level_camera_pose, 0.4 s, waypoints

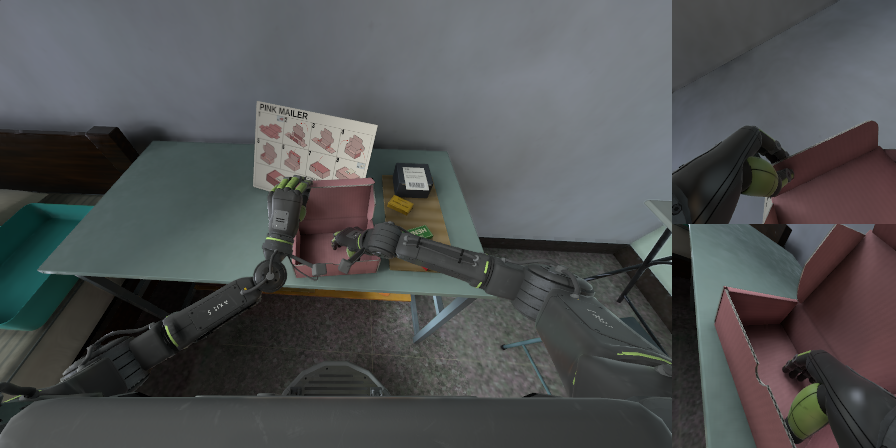R 32 637 364, 0 100 0, -63 0 78, 77, tips 14 3 125, 21 96 126, 4 94 124, -13 97 122, -27 97 106. L -71 407 424, 27 23 93, 1 97 -24, 0, tips 16 -44 124, 22 -56 126, 6 -54 126, -13 -54 122, -28 -50 109. Base. Head 0 53. Camera 1434, 0 79 61, 100 0 0
R508659341500600500437500578077t500500500i500500500m500500500r500500500l500500500 L482602356527523593501597476000t500500500i500500500m500500500r500500500l500500500 B500500500 E500500

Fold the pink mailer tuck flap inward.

R509663340501600500437501578083t501496500m500503501l500501500 L483608357527512595500599487000t504466480i497523489m499516491r501507496
